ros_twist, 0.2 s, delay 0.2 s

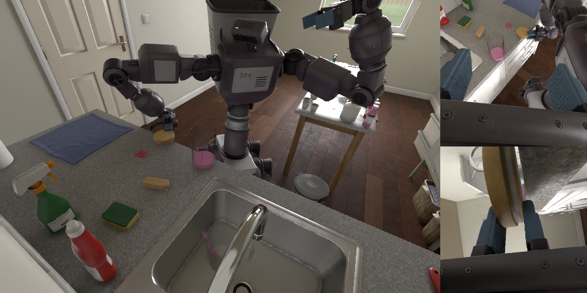R 207 -428 928, 100 0 0, 0 3 -100, 24. L 407 89 1439, -14 -92 -37, -97 20 -14, 94. Camera 1127 -413 1532, -76 21 -61, 24 97 4

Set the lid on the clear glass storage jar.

right_twist: {linear: {x: 0.000, y: 0.000, z: 0.000}, angular: {x: 0.00, y: 0.00, z: 0.00}}
right_gripper: {position: 0.000}
left_twist: {linear: {x: 0.000, y: 0.000, z: 0.000}, angular: {x: 0.00, y: 0.00, z: 0.00}}
left_gripper: {position: 0.094}
